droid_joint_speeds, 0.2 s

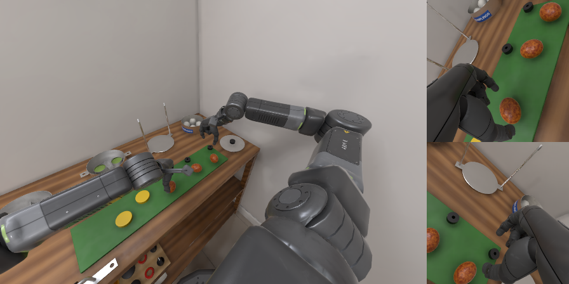R joints 40 90 -35 115 77 -56 24, 434 -423 132, 0 0 -100, 100 9 0, 32, tips 15 14 124, 15 79 126, 7 44 74, -10 40 66, -21 39 60. L joints 84 -1 -91 94 49 -69 59, 410 -192 69, 0 0 -100, -74 67 0, 41, tips 15 -8 125, 15 -85 126, 6 -44 74, -10 -40 66, -21 -39 59. Torso joints 265. Base. Head -46 38. Camera 84 -66 543, 51 -57 -65, -72 -70 4

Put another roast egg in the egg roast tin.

[0.00, 0.00, 0.00, 0.00, 0.00, 0.00, 0.00, 0.66, 0.000, 0.000, 0.000, 0.000, 0.000, 0.000, 0.000, 0.000, 0.000, 0.000, 0.000, 0.000, 0.000, 0.000, 0.000, -0.13, 0.02, -0.09, -0.06, -0.12, 0.13, -0.05, 0.57, 0.000, 0.000, 0.000, 0.000, 0.000, 0.000, 0.000, 0.000, 0.000, 0.000, 0.000, 0.000, 0.000, 0.000, 0.000, 0.000, 0.000, 0.000, 0.00, 0.00, 0.00]
